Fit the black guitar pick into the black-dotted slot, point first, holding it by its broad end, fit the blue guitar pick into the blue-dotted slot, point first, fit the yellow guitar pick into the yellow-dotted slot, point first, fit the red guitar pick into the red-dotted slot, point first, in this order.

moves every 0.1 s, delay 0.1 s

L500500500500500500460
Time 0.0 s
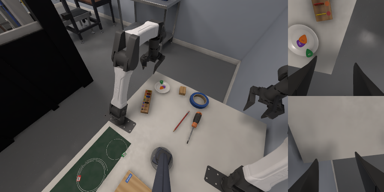C554 R631628318500600500414500552075 L504629395500600500414500551075

L500500497500502501460
L499500493499506503460
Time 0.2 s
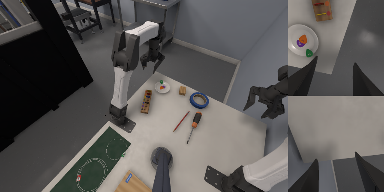C554 R631628318500600500414500552075 L504629394500600500414500552062

L498500489498510504467
L498499484497515506500
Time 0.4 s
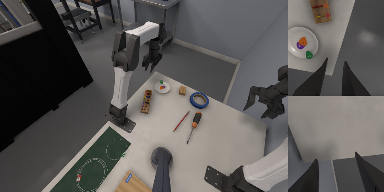C554 R631628318500600500414500552075 L504629393498600499416499555022

L497499480497517507500
L496499476497518507500
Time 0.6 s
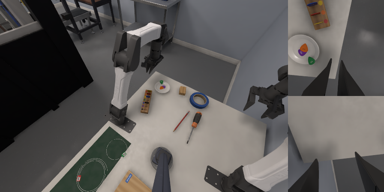C554 R631628318500600500414500552075 L503629390494600498423497563018

L496500471497519507500
L495500467497519507500
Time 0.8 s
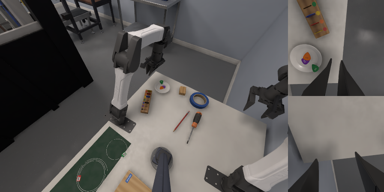C554 R631628318500600500414500552075 L503628385489599497431495572018

L495500464497519508500
L495500461497518508500
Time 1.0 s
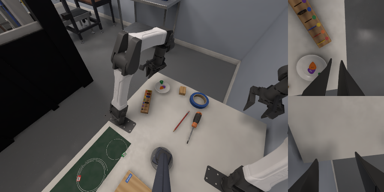C554 R631628318500600500414500552075 L502629379484599496440494580018

L495502460497518508500
L495504460497518507500
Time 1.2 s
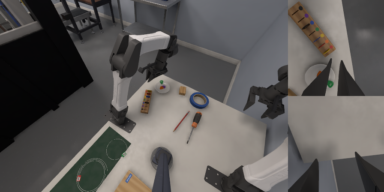C554 R631628318500600500414500552075 L501629371479598496450493586018

L496506463497519507500
L496507466497519507500
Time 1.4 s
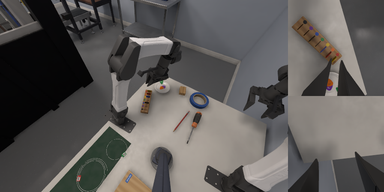C554 R631628318500600500414500552075 L500630364474597497461492592018

L496509471497519507500
L496510474497518507500
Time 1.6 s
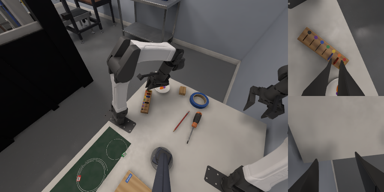C554 R631628318500600500414500552075 L500631357469595498473493596018

L497511478497518507500
L498511481497518508500
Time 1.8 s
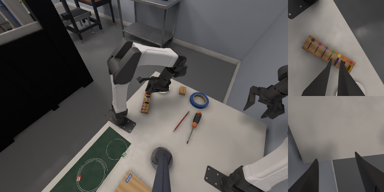C554 R631628318500600500414500552075 L499633353465594500485494599018

L498509485497519508500
L498508488497519508500
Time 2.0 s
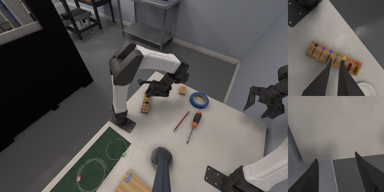C554 R631628318500600500414500552075 L499635349461592503497496600018

L498506491498517507500
L498505494498513505500
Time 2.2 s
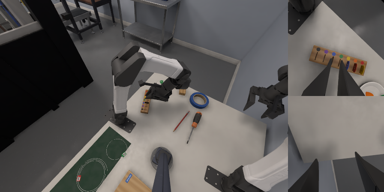C554 R631628318500600500414500552075 L498636347457590506509498600018

L499503497499508503500
L500501499499504502500
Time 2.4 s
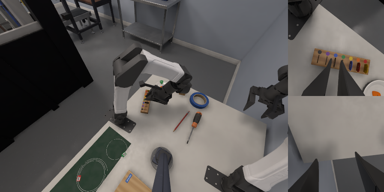C554 R631628318500600500414500552075 L498637346455589508517499599018

L500501500500502501500
L500500500
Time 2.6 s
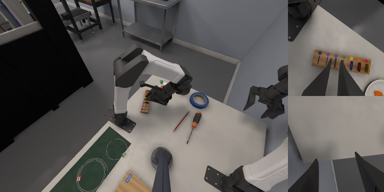C554 R631628318500600500414500552075 L498637346454588509519500598018

hold
L501502501500500500500
L503506502
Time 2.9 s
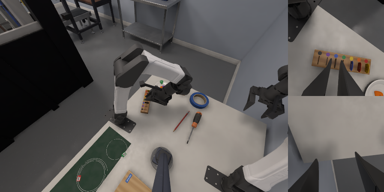C554 R631628318500600500414500552075 L498637346454588509519500598018

L505511502499500499500
L506516502
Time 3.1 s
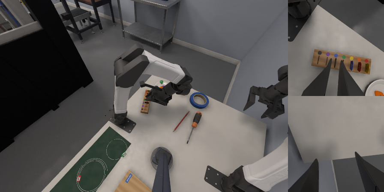C554 R631628318500600500414500552075 L498638346454588509519500598018

L505519502498499500500
L503520501
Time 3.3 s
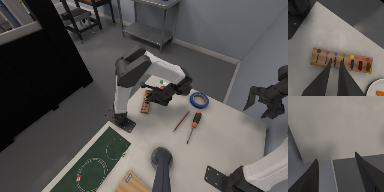C554 R631628318500600500414500552075 L499641346454589508519501598018

L501519501499500500500
L500517500
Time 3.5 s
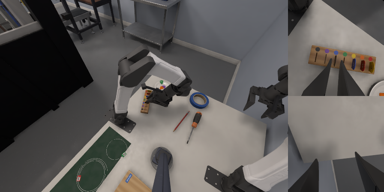C554 R631628318500600500414500552075 L500645347454589507518502598018

L500513500499500499500
L500509500
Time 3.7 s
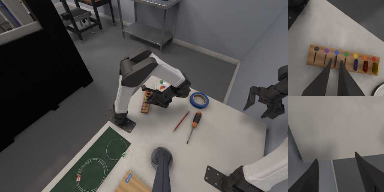C554 R631628318500600500414500552075 L500648347454589507518502598018

L500506500
hold
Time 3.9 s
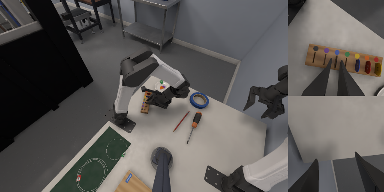C554 R631628318500600500414500552075 L500650347455589506518502598018

hold
hold
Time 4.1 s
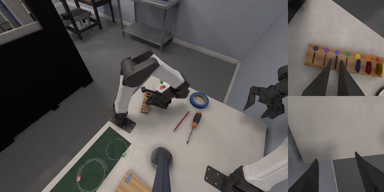C554 R631628318500600500414500552075 L500650347455589506518502598018

L500501500499500500482
hold
hold
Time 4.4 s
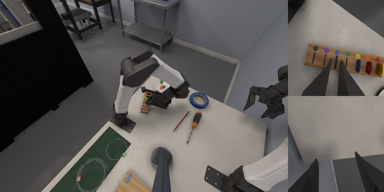C554 R631628318500600500414500552075 L500650347455589506518502598011

hold
L501499500
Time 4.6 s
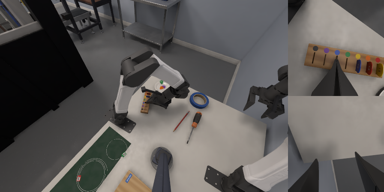C554 R631628318500600500414500552075 L500650347455589506518503598000

L501495500
L500491500
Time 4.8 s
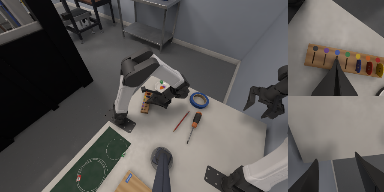C554 R631628318500600500414500552075 L500650347455589506518503598000

L500488500
L500486498
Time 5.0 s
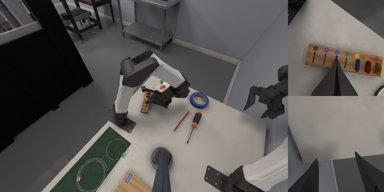C554 R631628318500600500414500552075 L500649347455589506518503598000

L499487493
L497489486500500499500
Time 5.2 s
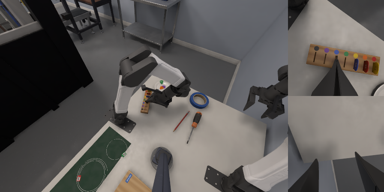C554 R631628318500600500414500552075 L500646347455589506518503598000

L496493479
L495498475500500498500
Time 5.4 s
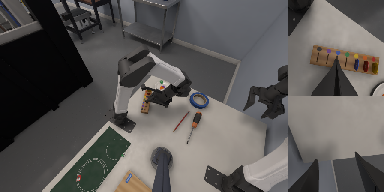C554 R631628318500600500414500552075 L500644344455589506518503598000

L495502478
L496505482
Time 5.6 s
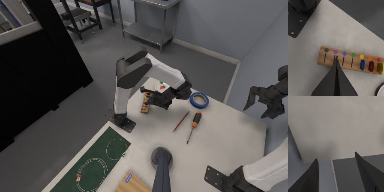C554 R631628318500600500414500552075 L499644340456590506518502598000

L498507489
L499508495
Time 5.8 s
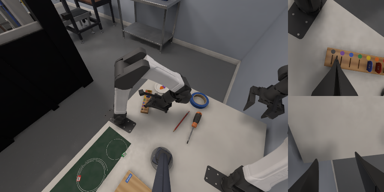C554 R631628318500600500414500552075 L498644336456590506518502598000

hold
hold
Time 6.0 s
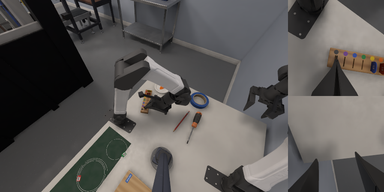C554 R631628318500600500414500552075 L498646335457590506518502598000

hold
L500504500499500499500
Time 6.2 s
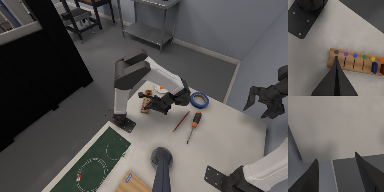C554 R631628318500600500414500552075 L498646335457590506518502598000

L500507501
hold
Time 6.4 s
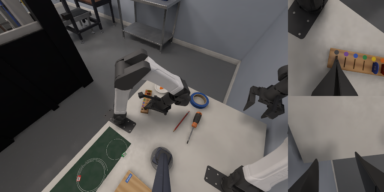C554 R631628318500600500414500552075 L498647335457590506518503598000

hold
L500501500
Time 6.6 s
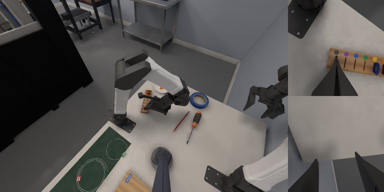C554 R631628318500600500414500552075 L498648335457590505518503598000

hold
hold
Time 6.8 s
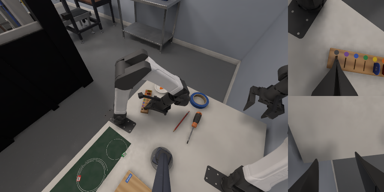C554 R631628318500600500414500552075 L498648335457590505518503598000

L501504500
L501507499500499500500
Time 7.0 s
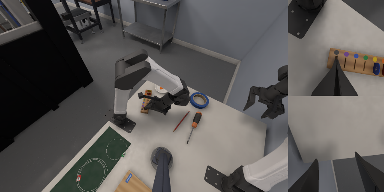C554 R631628318500600500414500552075 L498648335457590505518503598000

L500507499
L500506500
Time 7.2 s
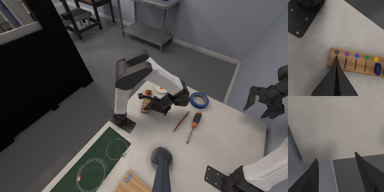C554 R631628318500600500414500552075 L498649335457590505518503598000

hold
hold
